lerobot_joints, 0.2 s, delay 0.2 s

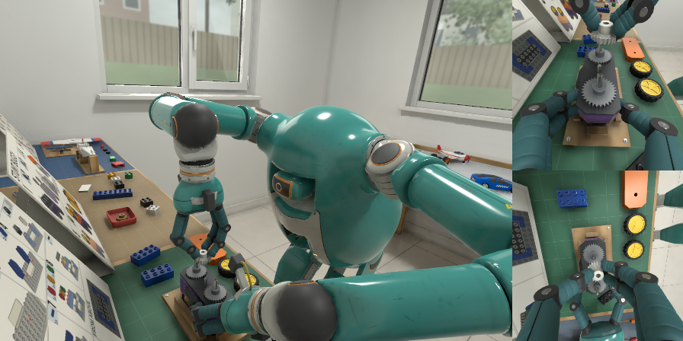R joints 126 26 -76 77 104 -94 -99, 472 89 937, -6 -1 -100, -100 4 6, 11, tips 0 -14 144, 12 13 146, -12 16 147. L joints 74 83 -59 106 -41 48 -166, 476 155 856, 0 -82 -58, -100 1 -1, 45, tips 0 32 145, 12 -31 146, -12 -30 146. Torso joints 388. Base. Camera 710 515 1255, -61 -73 -31, -78 63 6
{"right_j1.pos": 125.7, "right_j2.pos": 25.7, "right_j3.pos": -75.8, "right_j4.pos": 77.0, "right_j5.pos": 103.8, "right_j6.pos": -93.8, "right_j7.pos": -98.5, "right_grip.pos": 9, "right_thumb_x.pos": 0.0, "right_thumb_y.pos": -13.7, "right_thumb_z.pos": 144.3, "right_index_x.pos": 11.5, "right_index_y.pos": 12.8, "right_index_z.pos": 146.2, "right_middle_x.pos": -11.5, "right_middle_y.pos": 15.7, "right_middle_z.pos": 146.8, "left_j1.pos": 74.2, "left_j2.pos": 83.3, "left_j3.pos": -59.4, "left_j4.pos": 106.5, "left_j5.pos": -41.3, "left_j6.pos": 48.2, "left_j7.pos": -165.8, "left_grip.pos": 36, "left_thumb_x.pos": 0.0, "left_thumb_y.pos": 32.0, "left_thumb_z.pos": 144.8, "left_index_x.pos": 11.5, "left_index_y.pos": -30.6, "left_index_z.pos": 146.2, "left_middle_x.pos": -11.5, "left_middle_y.pos": -30.4, "left_middle_z.pos": 146.0, "t1.pos": 387.6, "forward.pos": 0.0, "left.pos": 0.0, "turn_left.pos": 0.0}

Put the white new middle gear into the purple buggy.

{"right_j1.pos": 124.3, "right_j2.pos": 21.5, "right_j3.pos": -76.4, "right_j4.pos": 72.4, "right_j5.pos": 101.5, "right_j6.pos": -92.3, "right_j7.pos": -102.1, "right_grip.pos": 0, "right_thumb_x.pos": 0.0, "right_thumb_y.pos": -5.6, "right_thumb_z.pos": 141.3, "right_index_x.pos": 11.5, "right_index_y.pos": 5.8, "right_index_z.pos": 144.2, "right_middle_x.pos": -11.5, "right_middle_y.pos": 6.7, "right_middle_z.pos": 143.8, "left_j1.pos": 73.9, "left_j2.pos": 83.0, "left_j3.pos": -59.6, "left_j4.pos": 106.2, "left_j5.pos": -41.6, "left_j6.pos": 48.1, "left_j7.pos": -165.9, "left_grip.pos": 24, "left_thumb_x.pos": 0.0, "left_thumb_y.pos": -0.6, "left_thumb_z.pos": 132.7, "left_index_x.pos": 11.5, "left_index_y.pos": -5.5, "left_index_z.pos": 138.4, "left_middle_x.pos": -11.5, "left_middle_y.pos": -5.5, "left_middle_z.pos": 138.3, "t1.pos": 387.4, "forward.pos": 0.0, "left.pos": -0.1, "turn_left.pos": 0.0}
